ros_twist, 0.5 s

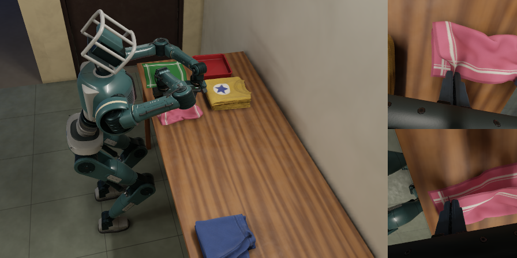R 316 24 63, 5 -1 -100, 100 6 5, 2. L 465 33 65, -14 2 -99, -99 0 14, 2. Base. Camera 15 -1431 1384, 22 67 -71, 96 -26 5

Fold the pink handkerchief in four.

right_twist: {linear: {x: -0.009, y: -0.083, z: 0.070}, angular: {x: 0.00, y: -0.05, z: -0.07}}
right_gripper: {position: 0.000}
left_twist: {linear: {x: -0.001, y: -0.081, z: 0.073}, angular: {x: -0.01, y: -0.01, z: 0.00}}
left_gripper: {position: 0.000}
cmd_vel: {linear: {x: 0.000, y: 0.000}, angular: {z: 0.000}}
